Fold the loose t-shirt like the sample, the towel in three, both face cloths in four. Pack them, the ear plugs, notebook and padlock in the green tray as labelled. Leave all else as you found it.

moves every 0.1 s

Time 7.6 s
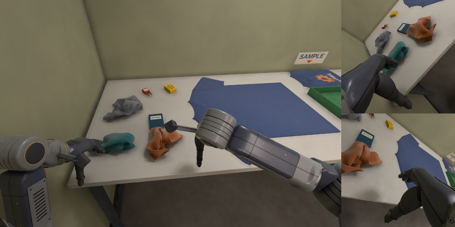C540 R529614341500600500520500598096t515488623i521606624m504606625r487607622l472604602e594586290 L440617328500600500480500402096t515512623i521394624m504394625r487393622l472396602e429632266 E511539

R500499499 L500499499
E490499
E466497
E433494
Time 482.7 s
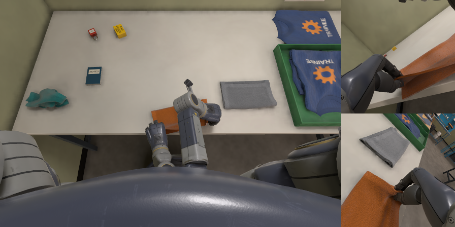C569 R546680316503600501599497513000t510539625i522550626m505554626r488547622l472549609e519618234 L491679303489586549519551416000t514463626i522449626m505449626r487453621l472451610e429625236 E500569

R502509495e493496498 L501508495503500500500
R502506497e495497499 L502505496502500501500
Re497498500
hold
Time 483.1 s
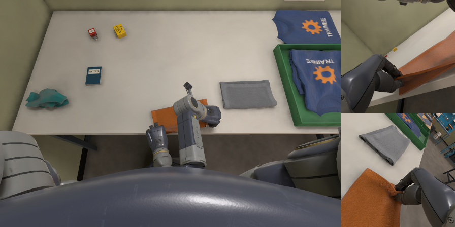C569 R546682315503600501599496514000t510539625i522550626m505554626r488547622l472549609e516616233 L491681302489585552519553417000t514463626i522449626m505449626r487453621l472451610e430625237 E500569

hold
Rt508533485i498483492 L500500499t504466485
Rt507525490i498489495m499493496r500503500l500503500 Lt503474489i498513494m499505496r500497501l500497500
R501500499t506509496i500500498m499500498r500508500l501506500 Lt502490496i499501499m499497498r500491501l501494500
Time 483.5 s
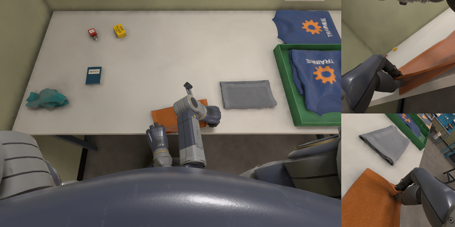C569 R546682315504600501599496514000t509539625i520551626m504554626r488548622l473550609e517616233 L491681302489585552519553417000t514462625i522448626m504448626r487451622l472450610e430625237 E500569

Rt506497499i501508500m500505499r500509500l499512501 Lt501502498i499491500m500493499r500489501l500490500
Rt506495500i500509500m501505500r500508500l500507500 Lt501504499i500491500m500493500r501492500
Rt505495500i500507500m500505500r500506500l500505499 Lt501505500i500494499m500494500r500495500l500495499
Ri500503500m500502500l500503499 Li500498499m500498500l500496500
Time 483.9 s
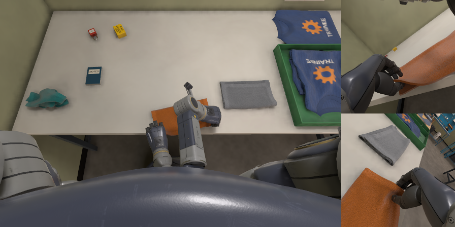C569 R546682315504600501599496514011t515534624i521560625m504560625r488558622l473559609e517617233 L491681302488585552519553417011t515465624i521439626m504440625r487441622l473441609e430625237 E500569

Rt500499500i500500499 Lt500501500i500501499l500497500
Rt499496500i500503500m500504500r500505500l500506500 Lt500504500i500497500m500496500r500495500l500494500
Rt499495500i500504500r500506500l500506500 Lt500505500i500496500r500495500l500494500
Rm500504500 Ll500496500
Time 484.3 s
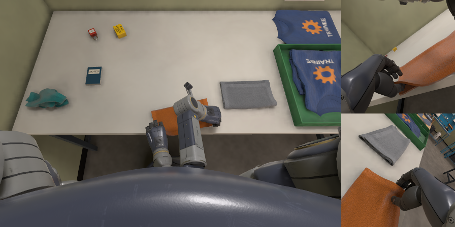C569 R546682315504600501599496514018t515530624i521563625m504563625r488564622l472566609e517617233 L491681302488585552519553417018t515470624i521437625m504436625r487436622l473434609e430625237 E500569

Rt500498500r500502500
Rt500497500i500503500m500504500r500503500l500503500 Lt500503500i500497500m500497500r500496500l500497500
Rt500497500i500503500m500503500 Lt500503500m500497500
hold
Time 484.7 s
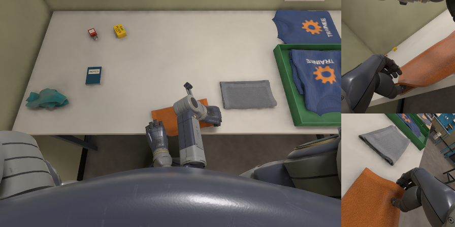C569 R546682315504600501599496514025t515527624i521567625m504567625r488567622l472569609e517617233 L491681302489585552519553417025t515473624i521433625m504433625r487432622l473431609e430625237 E500569

Ll500499500
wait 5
R500500499
R499500499
hold
hold
hold
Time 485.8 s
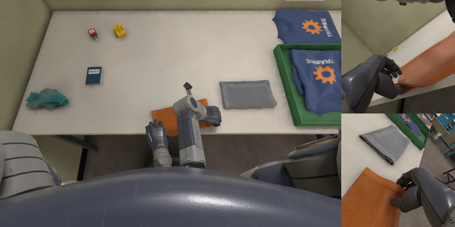C569 R546682315504600501599496514026t515526624i521567625m504567625r488568622l472569609e517616233 L491681302489585552519553417025t515473624i521433625m504433625r487432622l473431609e430625237 E500569

R502497500i500501500r500501500l500501500e496498501 L501498496t500501500i500499500m500499500l500499500
R504493500499499500500t500498500i500502500m500502500r500502500l500502500e492495501 L501495492t500502500i500497500m500498500r500498499l500498500
R506489500e488492501 L501492488m500498500l500498500
R506486501500498500500i500502500m500502500r500502500l500502500e485489501 L502491486t500503500i500497500m500497500r500497500l500497500
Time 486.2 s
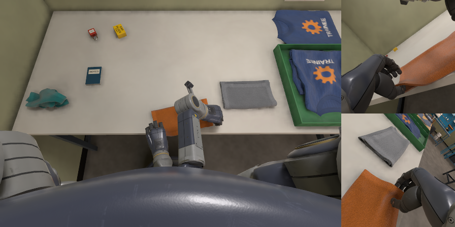C569 R547679315504600500599496514029t515525624i521569625m504569625r488569622l472571609e513614234 L491679299489585552519553417029t515475624i521431625m504431625r487431621l473429609e429625237 E500569

R506486502501496500500i500501500r500501500e484488500 L502491486
R506486502501495499500t500498500i500502500m500502500r500502500l500502500e485488499 L501490488500501500500t500502500i500498500m500498500r500498500l500498500
R505485502501492499500i500501500m500501500r500501500e487489497 L500491490
R504484503501490499500t500497500i500502500m500502500r500502500l500502500e489489495 L500491491499501500500t500502500i500499500m500498500r500498500l500498500
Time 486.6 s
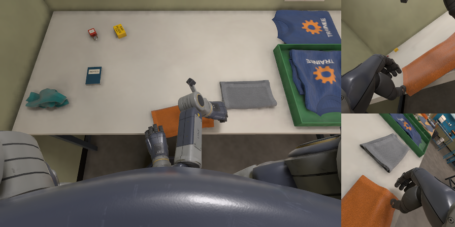C569 R549673317504600501597496523032t514524624i521571625m504571625r488571622l472573609e507609233 L492675294489585552518553417034t515477624i521429625m504429625r487428621l473426609e427624236 E500569

R504485503501489498500e490489495 L500490492499502500500i500499500m500499500
R504485504501488498500i500502500m500502500r500502500l500502500e490488496 L500490493t500502500i500498500m500498500l500498500
R504485505501488498500e489488497 L500491493500502500500i500499500
R504485506501489498500t501498500i500502500m500502500r500502500l500502500e489488499 L499492493499502500500t500502500i500498500r500498500l500498500
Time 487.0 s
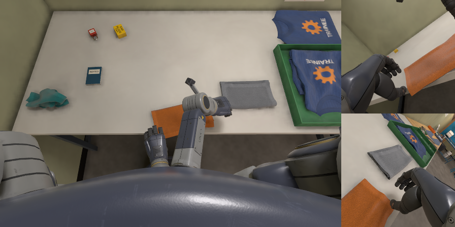C569 R551666319506600503591493540036t514522624i521573625m504573625r488573622l472575609e502604231 L492671291491585551516552416037t515479624i521427625m504427625r487427622l472424609e424623235 E500569

R504485506501489498500r500501500e489488500 L499492494m500499500l500499500
R503484507502488498500t500497500i500502500m500502500r500502500l500502500e489488502 L499491494500501500500t500502500m500498500l500498500
R503484508502488498500t500498500e489488503 L499491495500502500500l500499500
R502484509501489499500t500498500i500502500m500502500r500502500l500502500e489488505 L498492496499502500500t500502500i500499500r500498500l500498500
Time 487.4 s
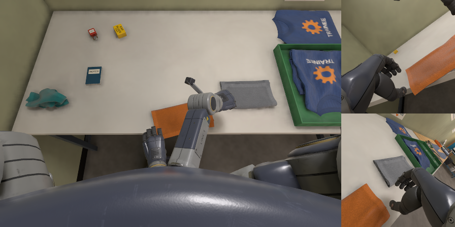C569 R553659322509599506583489555041t515519624i521575625m504575625r488575622l472577609e497599232 L491667288492586550514551415041t514481624i521426625m504425625r487425622l472423609e422622234 E500569

R502485509501489499500i500501500e490489507 L498492497499502500500l500499500
R502485509501489498500t500499500i500501500r500501500e492491506 L498492497i500498500m500499500l500499500
R501488508501491498500t500499500e494493505 L498494498500501500500
R501491506501493499500e496496504 L498496499500501500500
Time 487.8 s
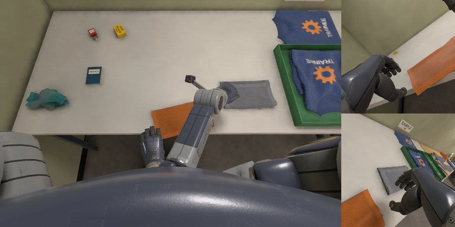C569 R553653327510599508573487567043t515518624i521576625m504576625r487576622l472578609e493595235 L490664287493587550512550414043t514482624i521424625m504424625r487423622l472421609e419620233 E500569

R501495502
hold
hold
B499500500
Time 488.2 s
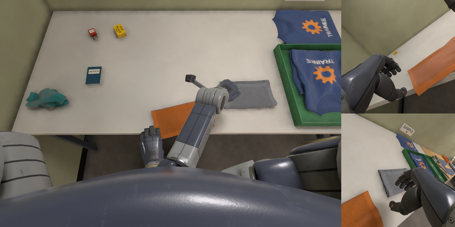C569 R553652327510599509571486569044t515518624i521576625m504576625r487576622l472578609e493594236 L489663287493587550512550414044t514482624i521423625m504424625r487423622l472421609e418620233 E500569

B492497500
B479492500
B466486501
B455482501
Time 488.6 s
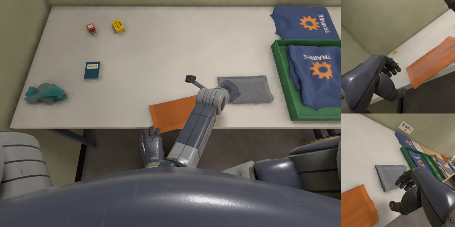C569 R554652326510599509571487569044t515518624i521576625m504576625r487576622l472578609e493594236 L490663286494587549512550414044t514482624i521423625m504424625r487423622l472421609e419620233 E500569

B449479501
B448479500
B453481500
R499501504 B462485501
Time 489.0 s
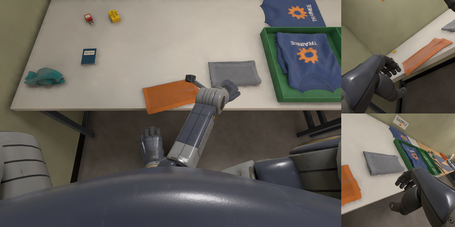C569 R553652328510599510571486569044t515518624i521576625m504576625r487576622l472578609e491594240 L489663288493586550512550414044t514482624i521423625m504424625r487423622l472421609e417620237 E500569

B474490501
B488495500
hold
hold
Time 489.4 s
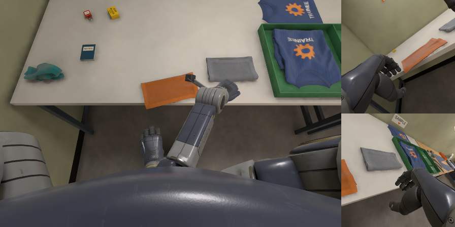C569 R553652328510599509571486569044t515518624i521576625m504576625r487576622l472578609e493594237 L489663288493587550512550414044t514482624i521423625m504424625r487423622l472421609e418620233 E500569

hold
L501499498
hold
hold
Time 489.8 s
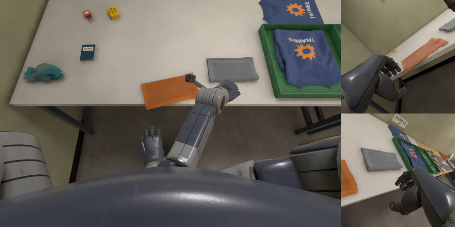C569 R553652327510599509571486569044t515518624i521576625m504576625r487576622l472578609e493594236 L489663287493587550512550414044t514482624i521423625m504424625r487423622l472421609e418620233 E500569

hold
hold
hold
R501504499e500504500 L501504499e500504500
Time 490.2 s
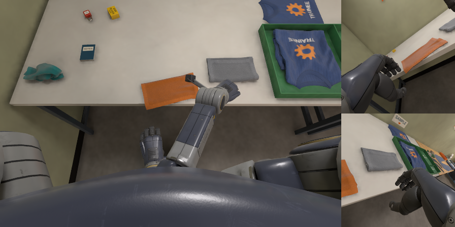C569 R553652327510599509571486569044t515518624i521576625m504576625r487576622l472578609e493594236 L489663287493587550512550414044t514482624i521423625m504424625r487423622l472421609e419620233 E500569

R501511499e500511500 L501511499e500512500
R500517499e500518500 L501517499e500518500
R500519499e500520500 L500518499e499520500
R500515499e500516500 L500515500e499516500
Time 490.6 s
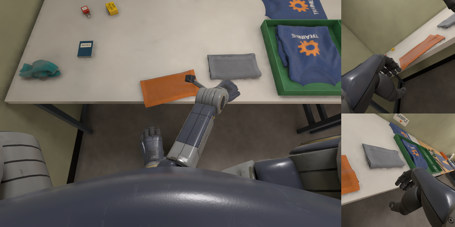C569 R553652327510599509571486569044t515518624i521576625m504576625r487576622l472578609e493593236 L489663287493587550512550414044t514482624i521423625m504424625r487423622l472421609e419619233 E500569

R501507499 L500507500e500508500
L501501499
hold
hold
hold
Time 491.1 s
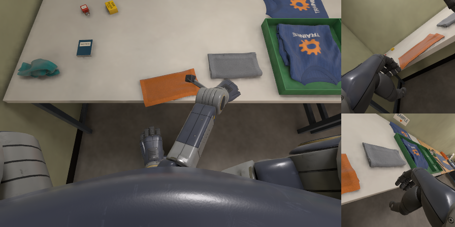C569 R553652327510599509571486569044t515518624i521576625m504576625r487576622l472578609e493594236 L489663287493587550512550414044t514482624i521423625m504424625r487423622l472421609e419620233 E500569

R498499503500496500500t500499500i500501500m500501500r500501500l500502500e500500502
R496499506499492500500t500496500i500504500m500504500r500504500l500504500e501503503
R494498510499488501500i500503500e507511501
R492498512499484501500t500496500i500503500m500503500r500503500l501503500e514519499
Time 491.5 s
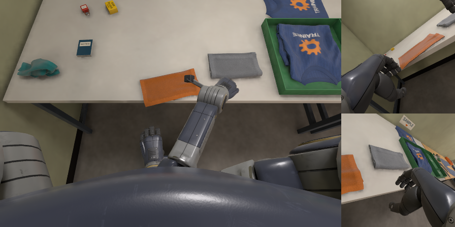C569 R551651330509599509563487577050t515515624i521579625m504579625r487580622l472581609e494596237 L490663287493587550512550414044t514482624i521423625m504424625r487423622l472421609e419620233 E500569

R491498513499482501500t500497500i500503500m500503500r500503500l501503500e514518501
R491498513499482501500t500497500i500504500m500503500r500503500l500503500e512516505
R491499513499482501500t500497500i500504500m500503500r500504500l500502500e515519505
R490499512500482501500t500497500i500503500m500503500r500503500l500503500
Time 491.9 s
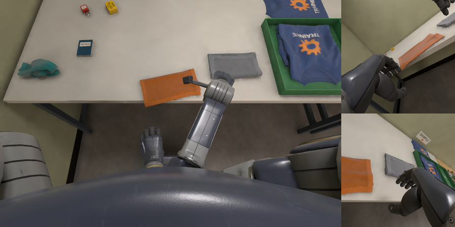C569 R547651336505599509539490591057t515511624i521583625m504583625r487583622l472585609e501604238 L489663287493587550512550414044t514482624i521423625m504424625r487423622l472421609e419620233 E500569

R490499512500483501500t500496500i500503500m500504500r500504500l500504500
R490499511499483501500i500503500
R491499510499482500500t500496500i500504500m500504500r500504500l500503500
R490499510499482500500t500496500m500503500r500503500l501500500
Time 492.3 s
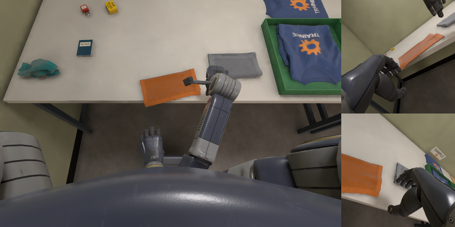C569 R542651342502600509513491599065t515507624i521587625m504587625r487587622l472590609e511614241 L489663287493587550512550414044t514482624i521423625m504424625r487423622l472421609e419620233 E500569

R490500509499483501500t500496500i500504500m500504500r500504500l500503499
R489500509499483501500t501496500m500503500r500503500l500503499
R489499508499482501500t501496500i500503500m500504500r500503500l500504499
R489500507499482501500t500496500i500503500m500504500r500503500l500503499
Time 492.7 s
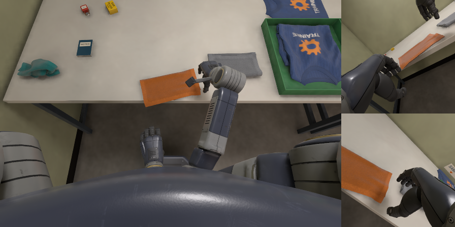C569 R537651346500600507486493599074t515502624i521591625m504591625r487592622l472593608e520620246 L489663287493587550512550414044t514482624i521423625m504424625r487423622l472421609e418620233 E500569

R490501507500483500500r500503500
R489502507500483500500t500497500i500503500m500503500r500503500l500503499 L500500499
R488502506499482500500l500502499
R488503506499482500500t500498500i500503500m500502500r500503500l500502499
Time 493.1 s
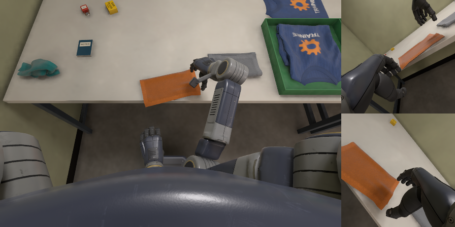C569 R532652349499600505460495591082t515498624i521594625m504595625r487595622l473596607e524622253 L489663287493587550512550414044t514482624i521423625m504424625r487423622l472421609e418620233 E500569

R488505506500483500500
R488506506500483499500t500498500i500503500m500503500r500503500l499504498
R488506506500483499500t500498500m500502500e495495519
R488507506500483500500t500497500i499502500m500503500r500502500l499504498
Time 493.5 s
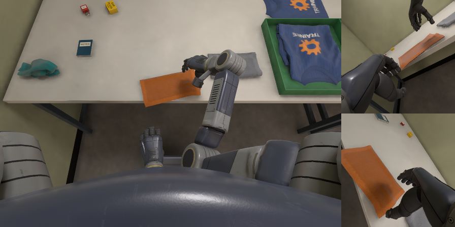C569 R526654352499600504437496578087t515496624i522598625m504598625r487598622l473596607e524621261 L489663287493587550512550414044t514482624i521423625m504424625r487423622l472421609e418620233 E500569

R487508505499482500500
R487509505499482499500t500498500i500502500m500503500r500503500l500505498
R487510505500483499500
R488510504500483500500t500498500i500503500m500503500r500503500l500505498
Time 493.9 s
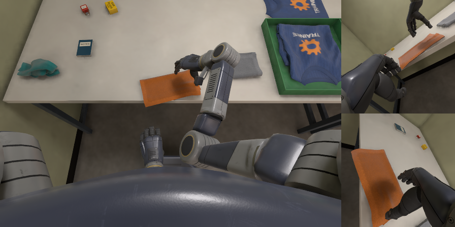C569 R521659355499600502418498558093t515493624i521600625m504601625r487601622l472600605e524618269 L489663287493587550512550414044t514482624i521423625m504424625r487423622l472421609e418620233 E500569

R487510503500482500500
R487511503499483499500t500498500i500502500m500502500r500502500l500502499
R486512503499483499500
R487512503500483500500t500498500i500501500m500502500r500502500
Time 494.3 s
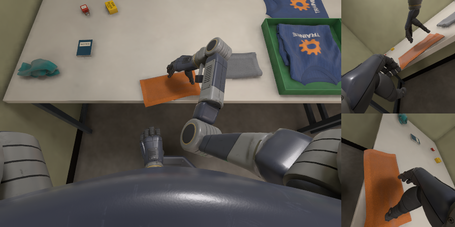C569 R515664357500600500406500534096t515491624i521602625m504603625r487604622l472602604e524616277 L489663287493587550512550414044t514482624i521423625m504424625r487423622l472421609e418620233 E500569

R490510501500486500500
R493506500500491500500
R496503499500495500500
hold
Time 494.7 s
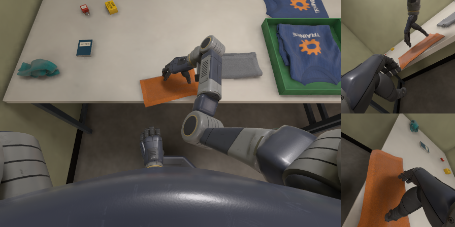C569 R511667357500600500402500518096t515490623i521604625m504604625r487605622l472603603e525614281 L489663287493587550512550414044t514482624i521423625m504424625r487423622l472421609e418620233 E500569

hold
hold
R501501500e497498501
R501503499
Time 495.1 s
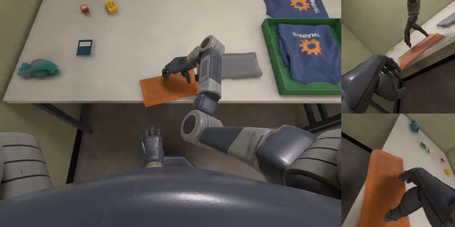C569 R511668357500600500402500518096t515490623i521604625m504604625r487605622l472603603e525613282 L489663287493587550512550414044t514482624i521423625m504424625r487423622l472421609e418620233 E500569

R500504499
R500505499
R501505499
R501505499
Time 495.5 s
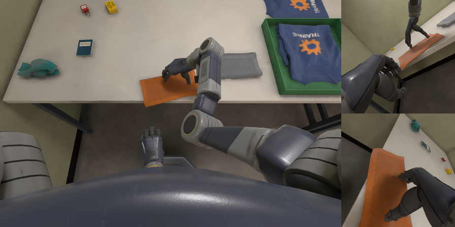C569 R511670357500600500402500518096t515490623i521604625m504604625r487605622l472603603e525614282 L489663287493587550512550414044t514482624i521423625m504424625r487423622l472421609e418620233 E500569

R500505499
R500505499
R501505499
R501505499
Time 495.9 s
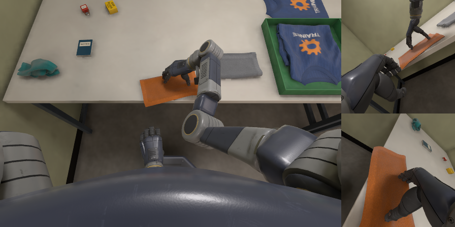C569 R511673357500600500402500518096t515490623i521604625m504604625r487605622l472603603e526614282 L489663287493587550512550414044t514482624i521423625m504424625r487423622l472421609e418620233 E500569

R500505499
R500504499
R501504499
R501504499
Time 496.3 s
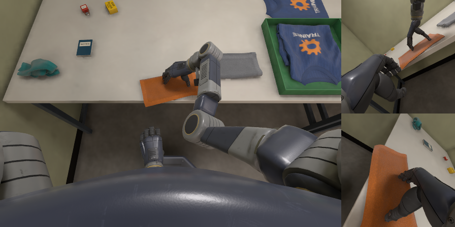C569 R511675357500600500402500518096t515490623i521604625m504605625r487605622l472603603e526614282 L489663287493587550512550414044t514482624i521423625m504424625r487423622l472421609e418620233 E500569

hold
R500501499
hold
Rt501500500m501500500
R501501498500501499500
R501501497500502499500
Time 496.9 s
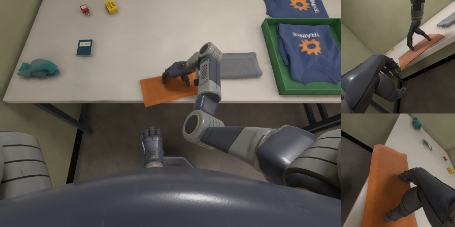C569 R511675357500600500402500519096t515489623i521604625m504605625r487605622l472603603e526614282 L489663287493587550512550414044t514482624i521423625m504424625r487423622l472421609e418620233 E500569

R502501495500503499500m500499500
R503502492499504500500
R503502491499505500500
R503502491500505499500
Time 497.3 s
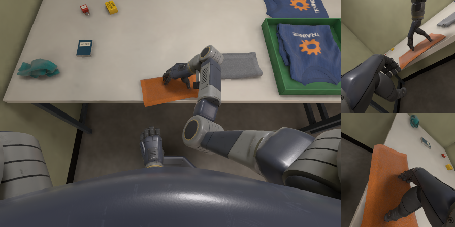C569 R512675355499600500403499525096t515489623i521604625m504605625r487605622l472603603e526616278 L489663287493587550512550414044t514482624i521423625m504424625r487423622l472421609e418620233 E500569

R504502490500505499500t501501499
R504502490499505499500t501502500
R504503491499505499500t501504501
R504503491499505499500m500498501
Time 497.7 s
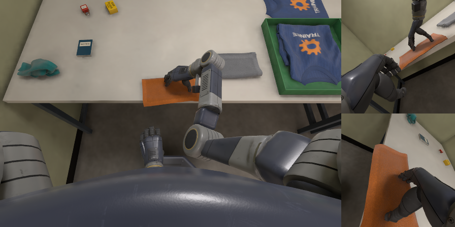C569 R513675352500600500405500532096t515491623i521605625m504606625r487605622l472603603e526619272 L489663287493587550512550414044t514482624i521423625m504424625r487423622l472421609e418620233 E500569

R504502490499505499500m500497501
R504503490499505499500
R504503491499505499500
R503503493499504499500m501496501
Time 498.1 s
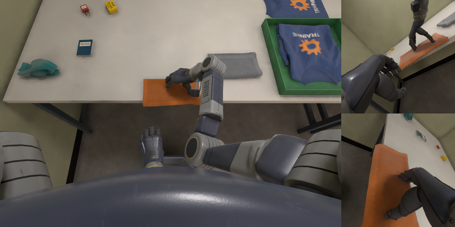C569 R514675349500600500408500539096t515494624i521605625m504606625r487605622l472603603e527621267 L489663287493587550512550414044t514482624i521423625m504424625r487423622l472421609e418620233 E500569

R503503494
hold
Ri501498500
hold
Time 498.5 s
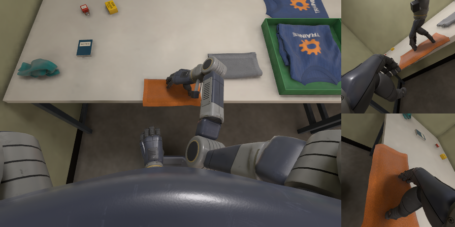C569 R514675348500600500409500541096t515494624i521604625m504605625r487605622l472603603e528621266 L489663287493587550512550414044t514482624i521423625m504424625r487423622l472421609e418620233 E500569

hold
Rm500496500
Ri500497501
Ri500495502
Ri500494502m500497501
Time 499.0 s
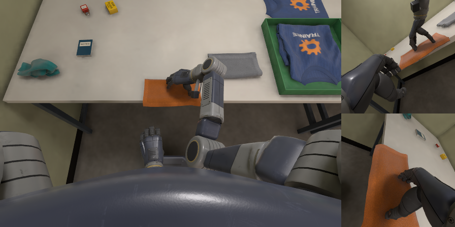C569 R514675348500600500409500541094t515494624i521602625m504603625r487605622l472603603e528621266 L489663287493587550512550414044t514482624i521423625m504424625r487423622l472421609e418620233 E500569

Rt501500500i499493502
Ri499493501m500498501
hold
Rt501500500i500494501m500499501
Rm500500501
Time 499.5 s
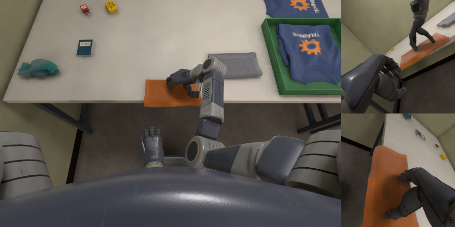C569 R514675348500600500409500541092t516494624i520598626m504602626r487605622l472603603e528621266 L489663287493587550512550414044t514482624i521423625m504424625r487423622l472421609e418620233 E500569

R502500497500501499500t501502500i500492502m500498500r500498500l500499501 L500500500
R503493497500503500500i500492502m500498500 L499501502502501500500
R504486496500504501500t500504502i500499501m500501500r500495500l500496502 L497501503504501501500
R505481495501506503500t499507502i500503499m500501500r500492500l500495503 L495502505505502501500
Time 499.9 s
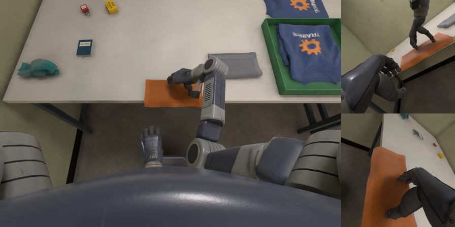C569 R515672347499600501410499544086t516495625i520592628m504601626r487602622l472601604e528622264 L489663288493585552511552416044t514482624i521423625m504424625r487423622l472421609e418620232 E500569

R506481492503509504500t499513501i500501499m500498500 L495502506506502501500
R508488489505510506500t499497499i500506498m500500499r500500499l500501500 L495503507506502501500
R508493488506510507500t500497498i501502497m500496499r500498500l500499500 L495503507505501500500t501501500
R510496488506510506500m500496500 L496503506504501500500
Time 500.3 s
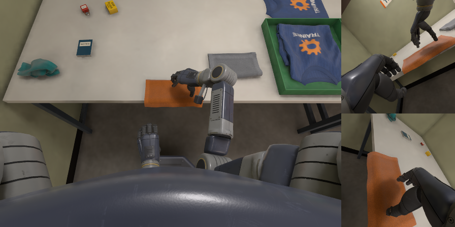C569 R518666344492599508418489556084t515499625i521595627m504600625r487597621l472597606e536626253 L486664292494580559508559420044t515482624i521423625m504424625r487423622l472421609e416619232 E500569

R510497488506510505500t500502499i500497498m500494500r500496500l500499501 L497503505504501500500
R510496491507508505500t500502500m500494500r500497500l500498501 L497503505504501500500
R508495491506507505500t500505500i500498500m500499500e597492487 L498502504503501501500
R507497489504506505500t500501500i500499500m500498500e573486491 L498502504503501501500
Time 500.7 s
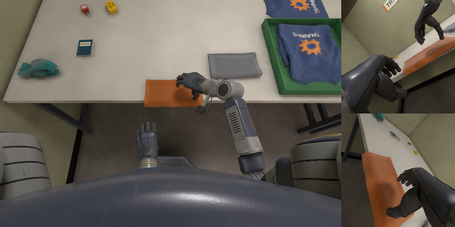C569 R521664340487597519427477565076t515502624i521592625m504594625r487593622l472595607e569627242 L485666295495577563506564423044t515483624i521423625m504424625r487423622l472421609e415618232 E500569

R507499487504507505500t500501500m500499500r500497500l500497501 L497503505503501500500m500499500r500499500l500499500
R509499484506509506500t500506500i500496500m500497500l500498501 L496504506504501500500
R510499481507510507500t500503500m500495500r500496500l500496502 L496504507505501500500
R511499480507511508500t500502500i500498500m500499500 L496504508505501500500
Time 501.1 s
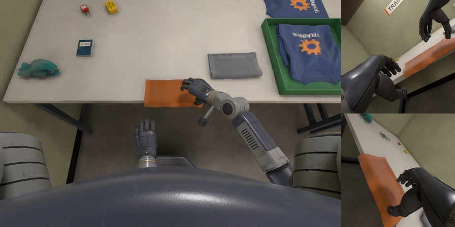C569 R525664334481594529439466571069t515506624i521589625m504591625r487590622l472592608e587620233 L483667298496573568505568427045t515483624i521423625m504423625r487423622l472421609e415618233 E500569

R510499481507511508500t500509500i500495500m500496500r500496500l500496501 L496504508505501500500t500501500i500499500
R509499483508511507500t500502500i500497500m500495500 L496505508505501501500
R507500485508511507500t500506500i500496500m500497500r500496500l500497500 L496506508504501501500
R506501486508510506500t500499500i500499500r500499500l500499500 L496505509505502500500
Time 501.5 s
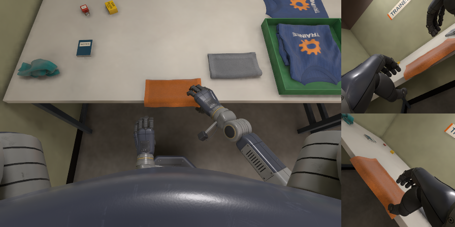C569 R529663327477587544456451575060t515511624i521585625m504586625r487586622l472587609e589614220 L482669302496568573503573432046t515484624i521423625m504423625r487422622l472421609e416619233 E500569

R505503487509509505500t500501500i500498500m500499500r500497500l500497500 L496505510505502500500
R505506488511509504500t500507500i500495500m500497500l500498500 L496507510505501500500
R505509489512509504500t500502500i500497500m500495500r500497500l500497500 L496508510505501500500
R505512490512509504500i500499500m500499500 L496507511505501500500
